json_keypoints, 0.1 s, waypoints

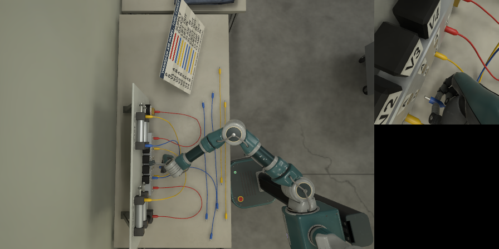R 632 -319 53, 43 50 -75, -15 -78 -61, 0, tips 18 36 106, 18 56 108, 7 45 63, -10 42 56, -20 38 54. Camera 467 -437 1320, -1 -7 -100, -98 18 0
{"arm": {"points": [579.8, -379.1, 143.1, 633.3, -311.5, 59.0, 630.3, -327.1, 46.8], "thumb": [18.1, 35.5, 106.3], "index": [18.5, 56.3, 108.2], "middle": [6.5, 44.7, 63.0], "ring": [-10.0, 42.3, 56.2], "little": [-20.4, 37.7, 54.3]}}

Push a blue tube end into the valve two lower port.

{"arm": {"points": [581.2, -379.3, 143.0, 634.9, -311.6, 59.1, 631.8, -327.6, 46.6], "thumb": [20.9, 56.8, 92.3], "index": [23.6, 36.6, 93.1], "middle": [6.5, 44.8, 62.9], "ring": [-10.6, 41.8, 56.3], "little": [-19.5, 37.8, 54.8]}}
